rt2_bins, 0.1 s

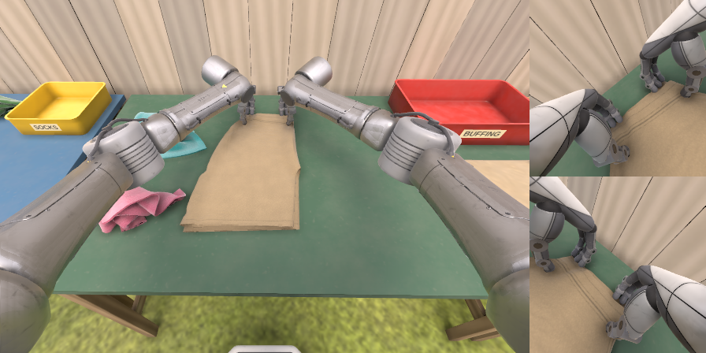R 873 -75 19, -2 9 -100, 98 20 0, 42, tips 14 22 134, 25 80 135, 6 80 135, -11 81 132. L 875 62 22, -2 -9 -100, -97 23 0, 43, tips 14 -21 134, 25 -80 135, 6 -81 135, -12 -81 132. Base. Head 0 49. Camera 135 0 544, 66 0 -75, 0 -100 0

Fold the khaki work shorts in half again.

0 128 128 128 128 128 128 150 128 128 128 128 128 128 128 128 128 128 128 128 128 128 127 128 128 128 149 128 128 128 128 128 128 128 128 128 128 128 128 128 128 128 128 128
